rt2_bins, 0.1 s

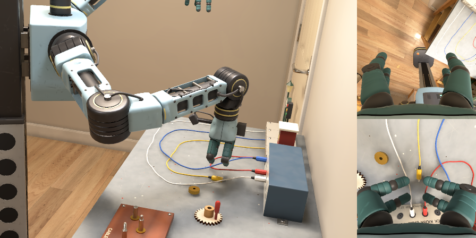R 429 -437 56, 2 5 -100, 50 86 5, 21, tips 19 -19 110, 19 19 109, -19 19 109, -19 -19 109. L 529 153 377, 0 0 -100, 0 -100 0, 112, tips 19 66 131, 19 -66 131, -19 -66 131, -19 66 131. Base. Camera -19 -1430 582, 29 89 -36, 96 -28 9

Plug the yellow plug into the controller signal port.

0 124 132 123 126 130 127 206 128 128 128 128 128 128 128 128 128 128 128 128 128 128 128 128 128 128 0 128 128 128 128 128 128 128 128 128 128 128 128 128 128 128
